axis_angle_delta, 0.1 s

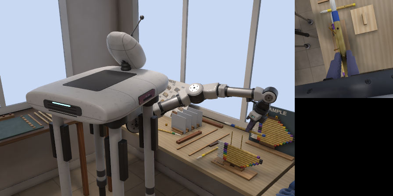R 469 -557 1033, 12 34 -93, 94 -34 0, 13. Base. Camera -920 -713 1665, 83 45 -33, 48 -88 -1

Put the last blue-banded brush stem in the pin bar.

position: -0.1 0.2 -0.1; rotation: -0.11 -0.13 -0.98 0.1; gripper: 0.0
base: 0.0 0.0 0.0
